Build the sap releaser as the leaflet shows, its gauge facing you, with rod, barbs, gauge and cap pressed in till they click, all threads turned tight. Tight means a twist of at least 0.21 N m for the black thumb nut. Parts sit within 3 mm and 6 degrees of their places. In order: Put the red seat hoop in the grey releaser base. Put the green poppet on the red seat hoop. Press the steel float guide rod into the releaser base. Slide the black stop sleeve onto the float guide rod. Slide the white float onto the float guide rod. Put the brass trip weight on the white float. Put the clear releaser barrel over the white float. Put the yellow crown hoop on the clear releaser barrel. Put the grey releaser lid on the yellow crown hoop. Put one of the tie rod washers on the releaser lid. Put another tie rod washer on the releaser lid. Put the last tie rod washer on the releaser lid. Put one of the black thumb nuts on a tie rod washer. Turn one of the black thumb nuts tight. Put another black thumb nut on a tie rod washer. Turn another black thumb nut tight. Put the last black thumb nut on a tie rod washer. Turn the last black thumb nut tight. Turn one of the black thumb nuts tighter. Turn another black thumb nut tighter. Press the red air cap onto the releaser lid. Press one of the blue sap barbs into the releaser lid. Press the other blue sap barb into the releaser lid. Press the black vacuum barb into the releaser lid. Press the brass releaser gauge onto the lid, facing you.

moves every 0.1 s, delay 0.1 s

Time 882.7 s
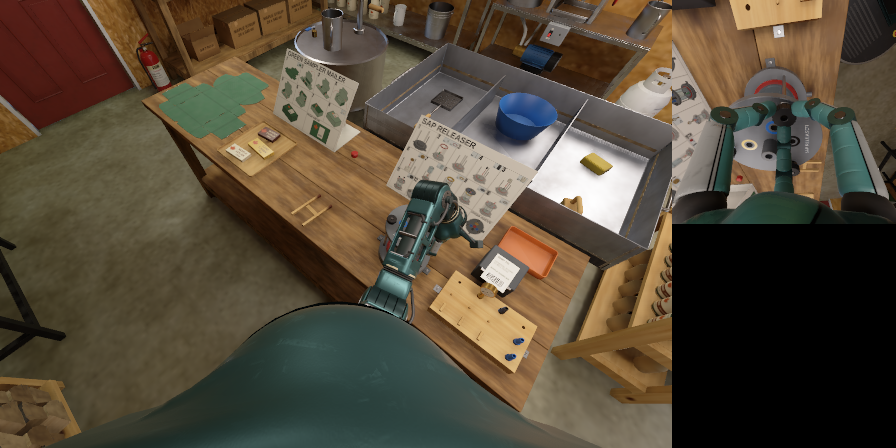C557 R567674346499600500401499489022t500481652i516509651m482510652e521635287 E501557

R500499500499551500500t500507497i491495496m510494495
R500499501499550500500t500499500i500500501m500500501
R500498500499539499500i501500500m499500500
R500499500500519499500t500499500i501501500m499501500
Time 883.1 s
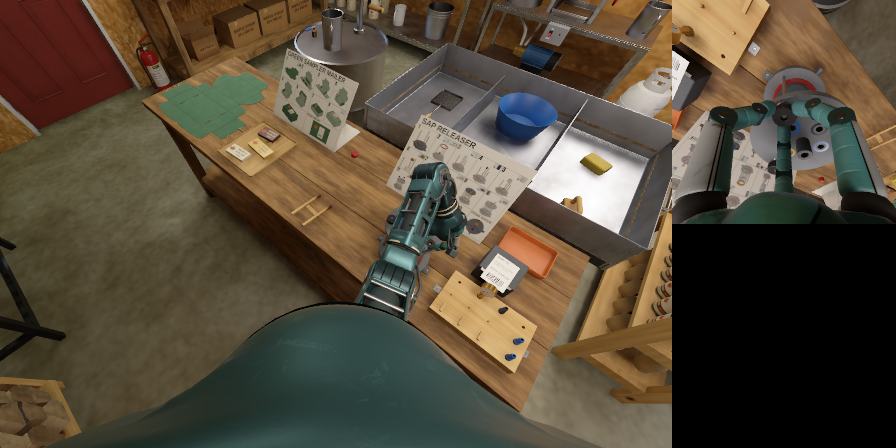C557 R567674346499600500419500559025t500479652i518510652m481511652e524627297 E501557

R500500501500494500500t500498500i501501499m498501499
R500500501500469501500t500497500i501501499
R500500500500454501500t500498500
R500500499500449500500
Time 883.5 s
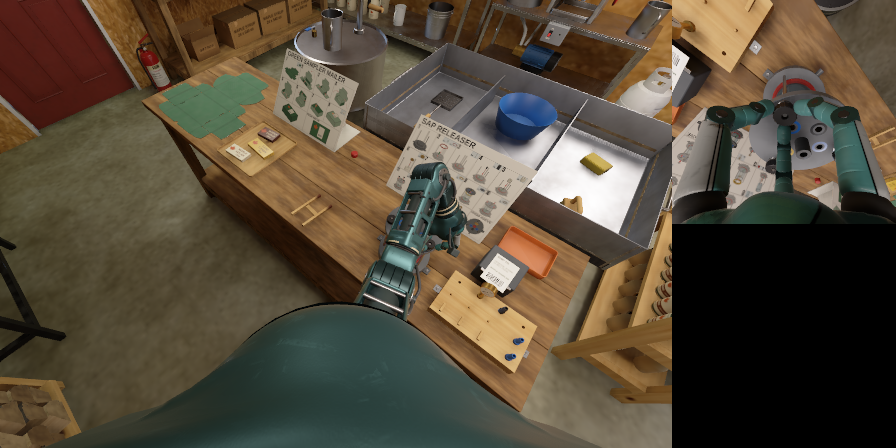C557 R567674347499600500409499542029t500477652i520511651m480512652e524627297 E501557

R500500499500449500500
R500500499500449500500
R500500499501450500500t500504501i498499502m502499501
R500501499501450500500
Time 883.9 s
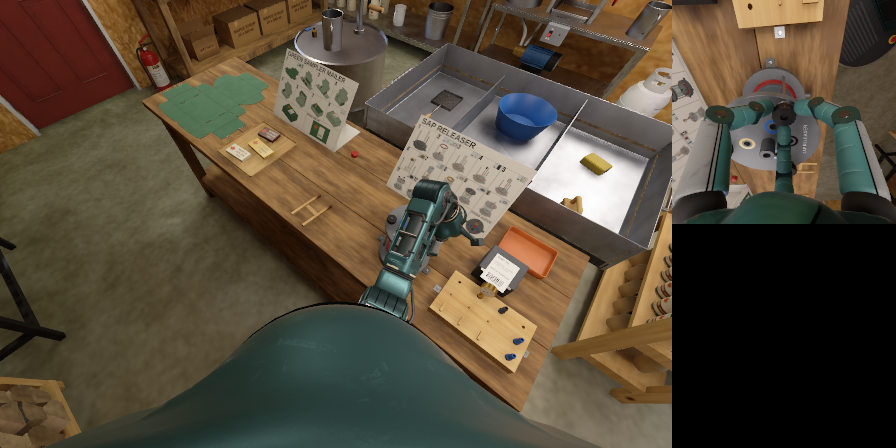C557 R567674347499600499406499467030t500477652i520511651m479512652e521635287 E501557

R501500500501461500500i497498501m503498501
R501500500500481500500t500502499i498499499m502499499
R500500500500506500500t500506497i492496496m508495496
R499500500500531500500t500509495i489494493m512493493
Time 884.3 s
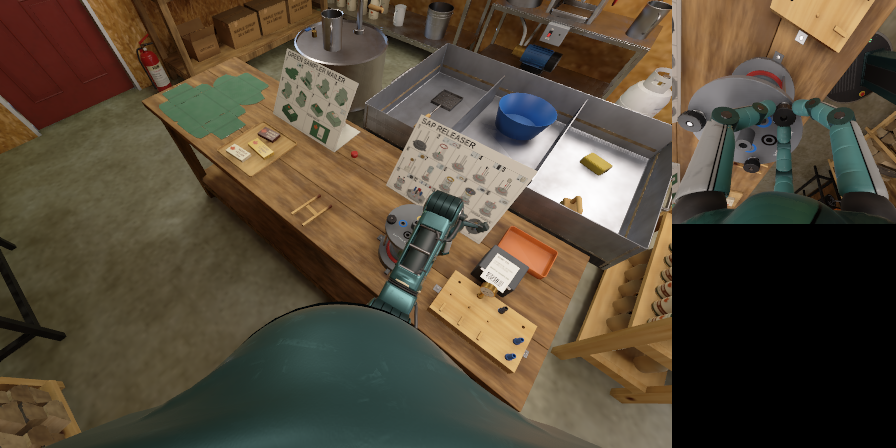C557 R567674347500600500428500430025t500480653i517510652m481511653e522638282 E501557

R499500500500546500500t500507496i492495495m510494495
R499499500500550500500t500509496i490494495m512493494
R499499500500551499500t500511495i486492493m515491492
R500499501500552499500t500513494i484491491m517490490
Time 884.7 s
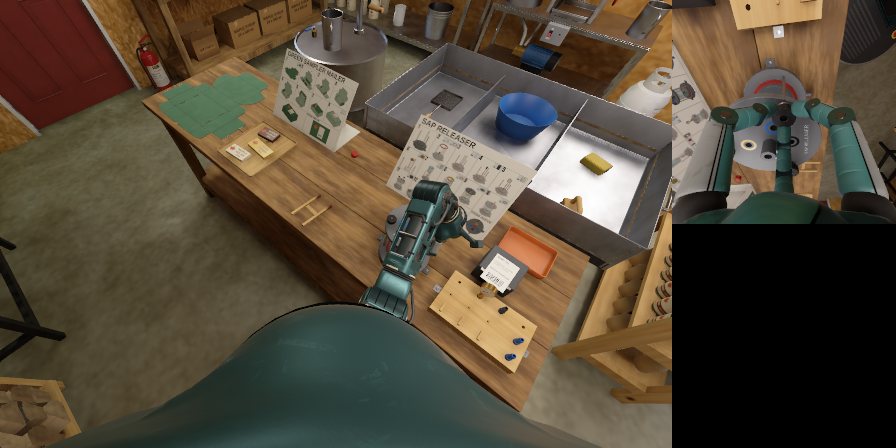C557 R567674346499600500401499488022t500481651i516509651m482510652e521635287 E501557

R500498501500552500500t500506497i492495496m509495496
R500498501500551500500t500499500i501500500m500500501
R501498501499540499500t500499500m499501500
R501498501499520499500t500498500i501501500m499501500
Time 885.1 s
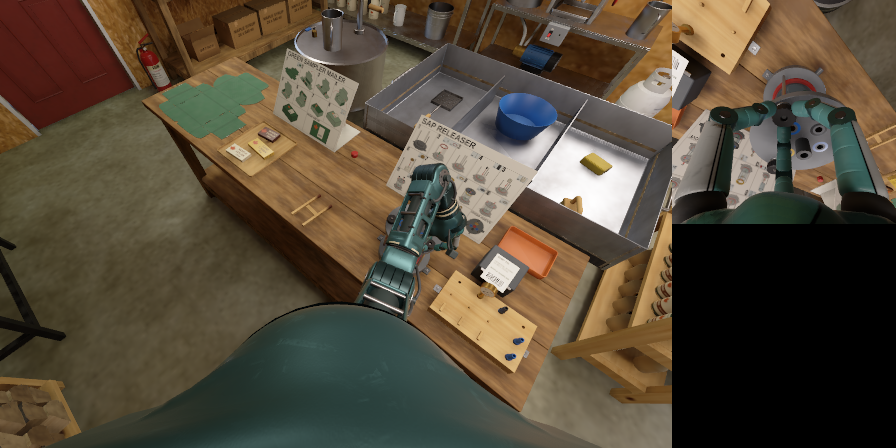C557 R567674346500600501419499558025t500480652i517510652m481511652e524628297 E501557

R500499501499495500500t500498500i501501500m498501500
R500499501500470501500t500497500m498501500
R500500500500454501500t500498500i500500499m499500500
R500500499500449500500i500500499
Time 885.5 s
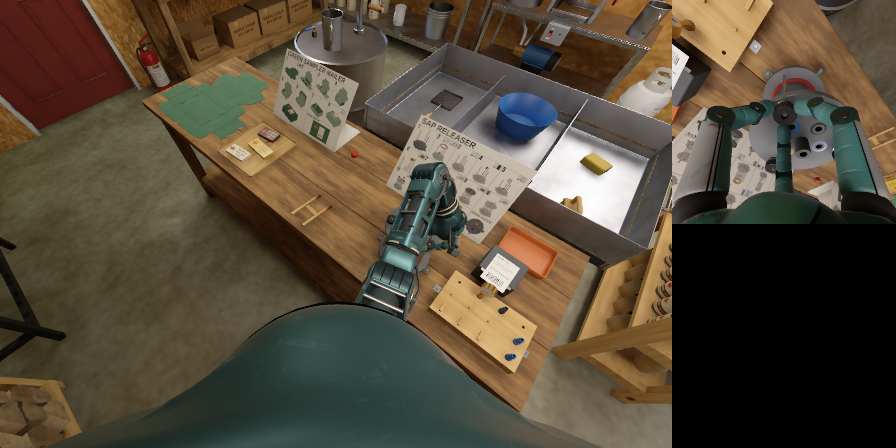C557 R567674347499600500409499542030t500477652i520511652m479512652e524628297 E501557

R500500499500449500500
R500500499500450500500
R500501499500450500500t500503501i502501501m503498500
R500501499500450500500
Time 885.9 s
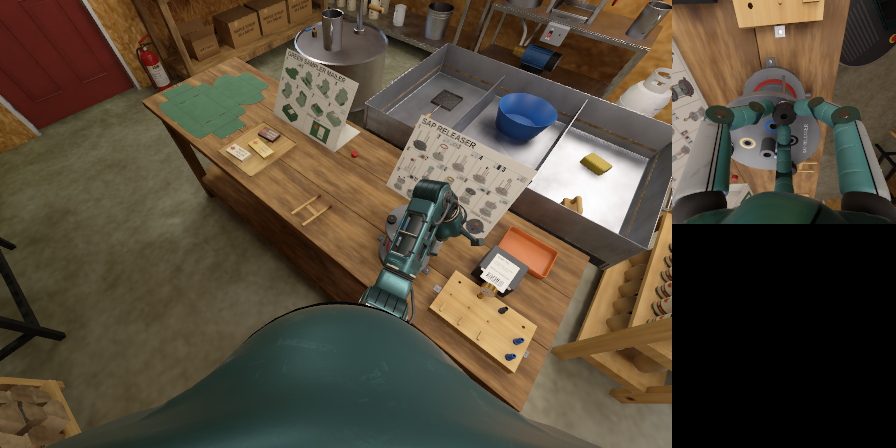C557 R567674347499600499406499467030t500477652i520511651m479512652e521635287 E501557

R501500499501461500500m503498500
R501500499501481500500t500503498i495497498m505497498
R500500499500506500500t500508495i487492494m512493493
R500500499500531500500t500509496i486492494m513492493
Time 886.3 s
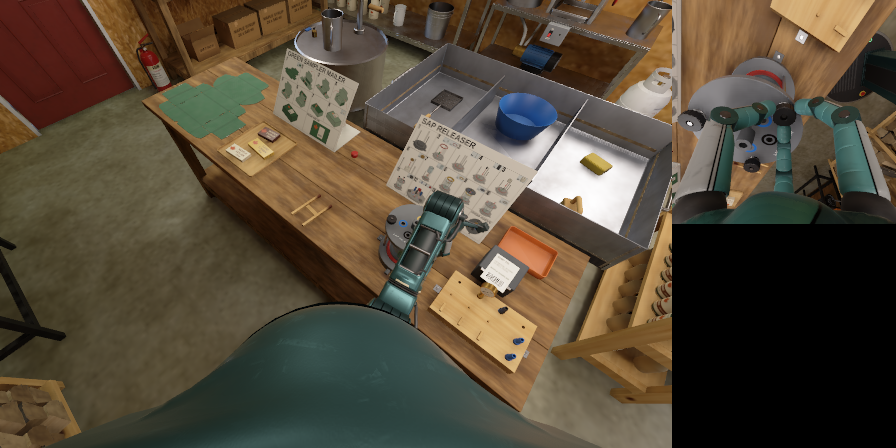C557 R567674347500600500428500430025t500480652i519511651m481511652e522638281 E501557

R500500500500546500500t500508496i490494495
R500499500500550500500t500509496i490494495m513492493
R500499500500551499500t500510495i488493494m515491492
R500499500500551499500t500511495i486492493m517490491
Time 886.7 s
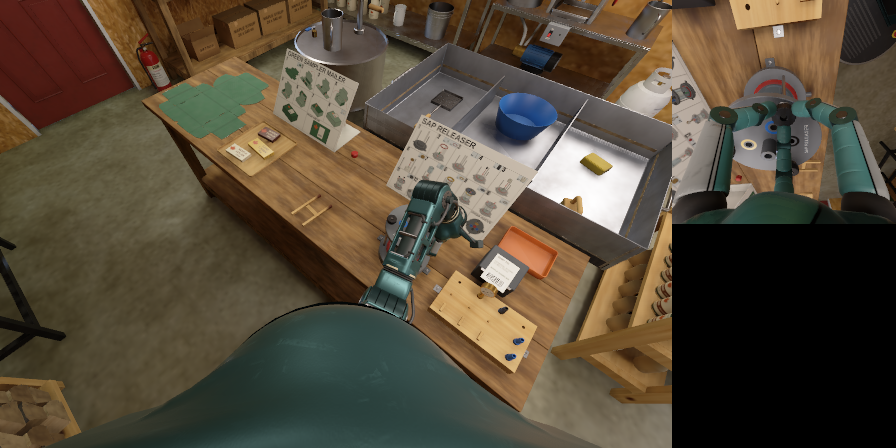C557 R567674346499600500401499489023t500481651i517510650m482510651e521635287 E501557

R500499501500551500500t500506498i493496497m509495496
R501499501500551500500t500499500i500500501m500500501
R501499500499539500500t500499500i501500500m499501500
R501499500499519500500t500498500i501501500m499501500
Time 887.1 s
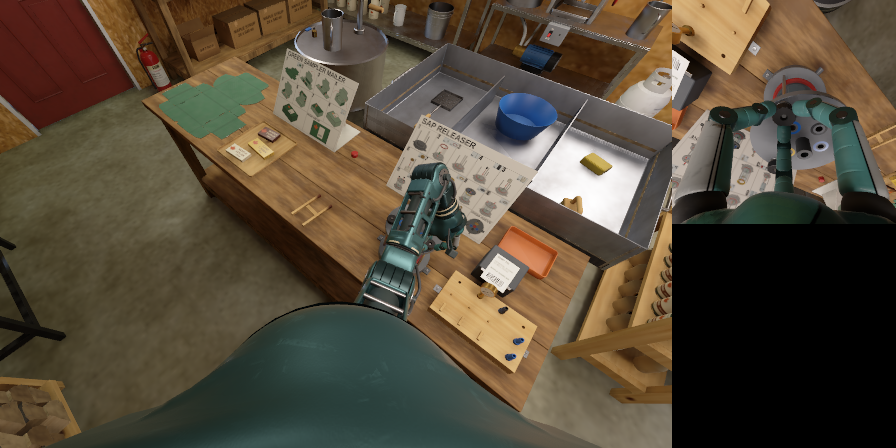C557 R567674347500600500419500559025t500480651i518510651m481511652e524627297 E501557

R501500501500505500500t500498500m499501499
hold
R500500500i500500499
hold
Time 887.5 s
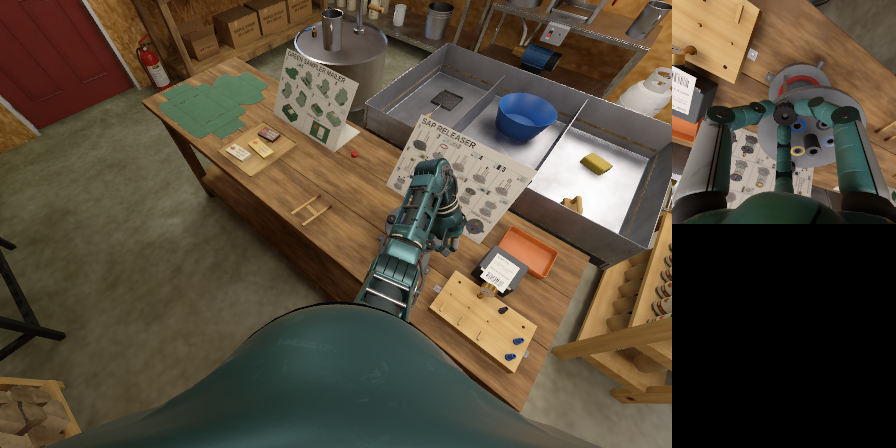C557 R567674347500600500426500567029t500478651i520512652m480512652e526625300 E501557

hold
hold
Ri499499499
R499500500
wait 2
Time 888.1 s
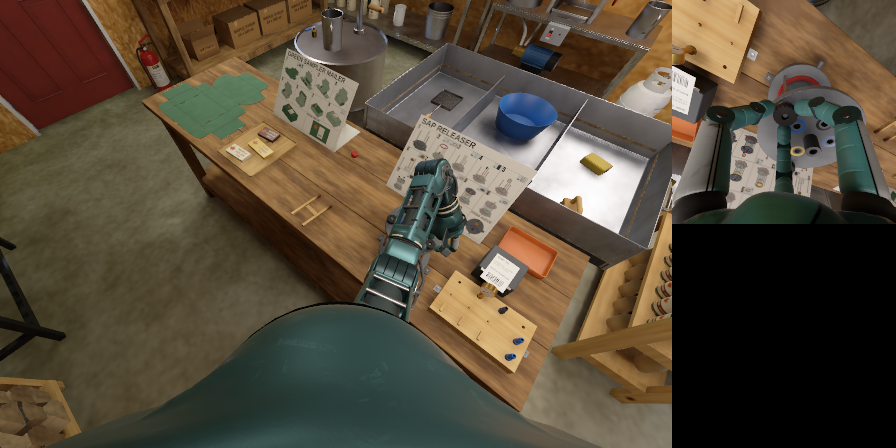C557 R567674347500600500425500567029t500478651i520511650m480512651e526625299 E501557

R500500501
hold
R500500500500497500500i500500501
R500501500500479500500
R500501500500460500500
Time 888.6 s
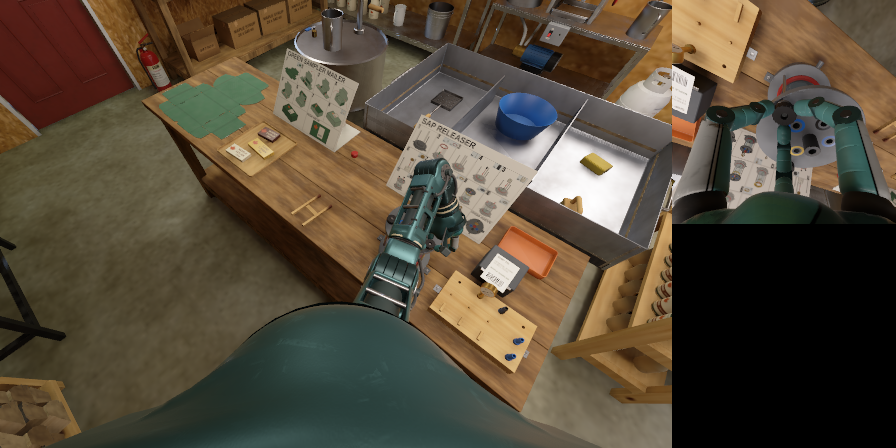C557 R567674347500600500424500565029t500478651i520511650m480512651e525625299 E501557

R499501499500451500500
R499500499500450500500
R500500499500450500500t500499500m499500500
R501500499500449500500t500500501i500500501m500500501
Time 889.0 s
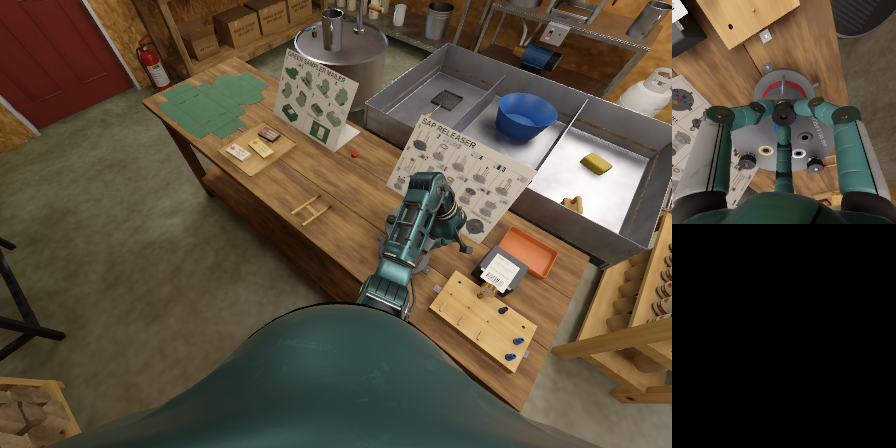C557 R567674347499600500400500505029t500478651i520511651m480512651e522633291 E501557

R501501499500449500500t500503501i498499501m502499501
R501500500500453500500m503498501
R500500500501471500500t500499500i501500500m501500500
R500500499501492500500t500504498i494497498m506496497
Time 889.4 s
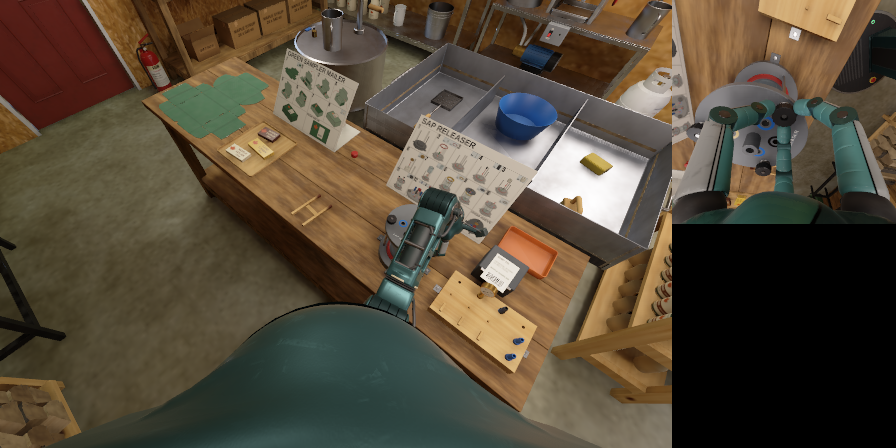C557 R567674347500600499423500436027t500479652i519511652m481511653e521637282 E501557

R500500499500519500500t500510496i487492494m514492493
R500500500500540500500t500509496i490494495m511494494
R500500500500550500500t500509496i490494495m512493494
R500499500500551500500t500510495i488493493m514492492
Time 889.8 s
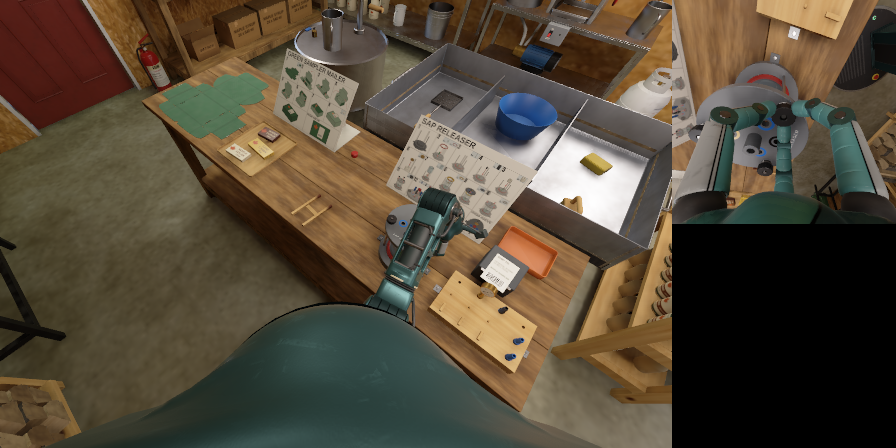C557 R567675347500600500412500453023t500481652i517510651m482510652e521637284 E501557

R500499500500551500500t500512494i486492492m516491491
R500499501500551500500t500510496i489493494m513493494
R500499501499551500500t500503499i496498498m504497498
R500499500499547499500t500499500i501500500m499500500
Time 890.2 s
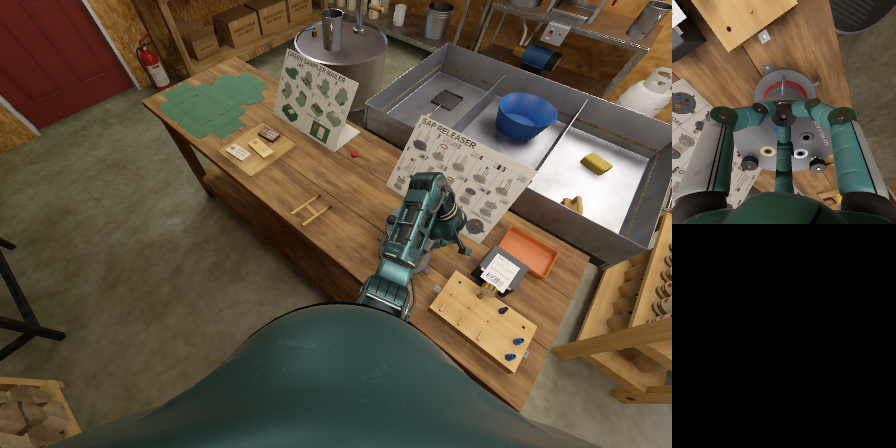C557 R567675347499600501404499527022t500481651i517510651m482510652e522631293 E501557

R500499500500530499500t500498500i501501500m499501500
R501499500500507500500t500498500i501501500m499501500
R500499500500480501500t500498500i502501500m498501500
R500500500500460501500t500498500
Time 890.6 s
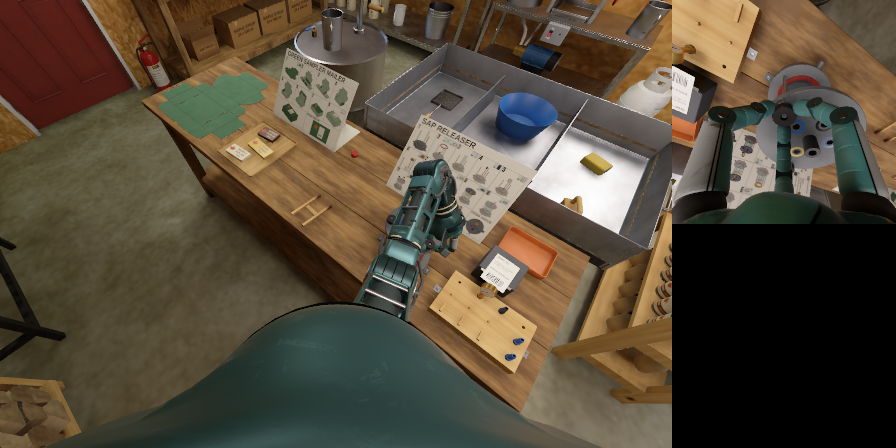C557 R567674346500600500424500565027t500478652i519511652m481511652e525625299 E501557

R499500499500451500500
R500500499500449500500
R500501500500449500500t500499500i501501500
R500501500500449500500t500501501i499500501m502499501
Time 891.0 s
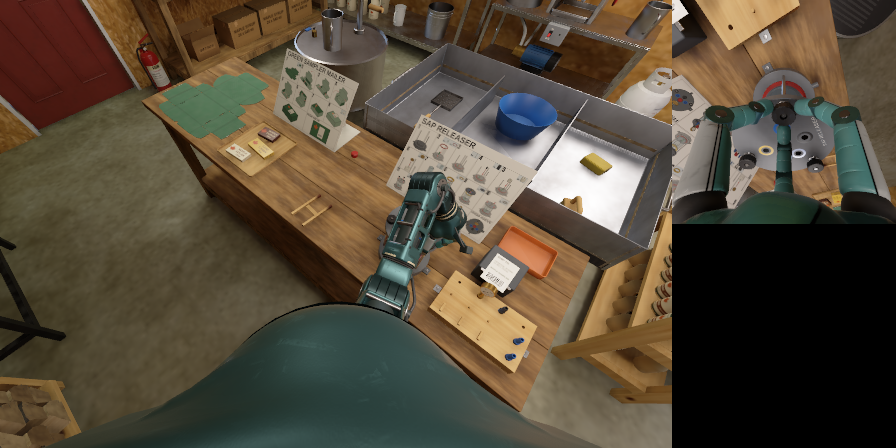C557 R567674347499600500400499504031t500477652i520512652m479512652e522633291 E501557

R500500499500450500500t500503501i498499501m504498501
R501500499501454500500t500504500i497498500m504498500
R501500500501470500500t500502499m503498498
R500500499500492500500t500507497i492495496m509495495
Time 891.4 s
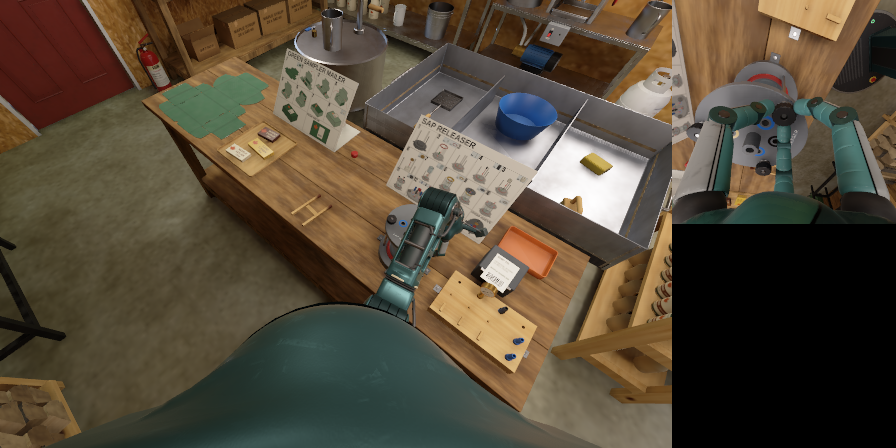C557 R567674347500600500423500436027t500479653i519511652m482511653e521637282 E501557

R500500499500519500500t500512494i485491492m516491491
R500500499500540500500t500510496i487493494m515492493
R500499499500550500500t500511495i486492493m516491492
R500499499500551500500t500512494i484491491m517490490
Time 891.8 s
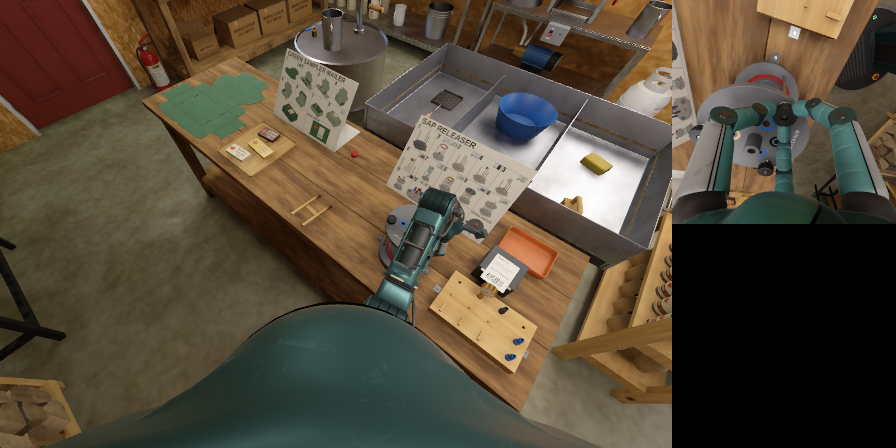C557 R567675347499600500412499453022t500481651i517510651m483510652e521637283 E501557

R500499500500551499500t500514493i482490490m519489489
R499499500499551499500t500510495i486492493m515492492
R499499500500551500500t500503499i495497498m505497498
R500499500500547500500t500499500i501500500m499500500
